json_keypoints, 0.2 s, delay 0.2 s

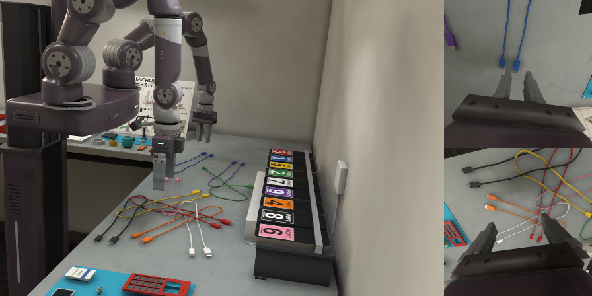R 318 -188 135, 0 0 -100, 0 100 0, 94. L 297 536 67, 1 0 -100, -96 29 -1, 28. Base. Camera 585 -1233 523, -11 96 -26, 99 14 8
{"right": {"points": [318.3, -187.4, 255.3, 318.1, -244.7, 135.5, 318.1, -130.7, 135.2]}, "left": {"points": [295.5, 535.9, 187.1, 273.7, 542.8, 66.9, 319.5, 529.0, 67.3]}, "base": [0.0, 0.0, 0.000]}

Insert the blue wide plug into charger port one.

{"right": {"points": [318.1, -187.4, 255.4, 318.1, -244.6, 135.5, 318.1, -130.6, 135.3]}, "left": {"points": [296.9, 526.5, 151.7, 275.1, 533.9, 31.5, 320.6, 518.9, 31.9]}}
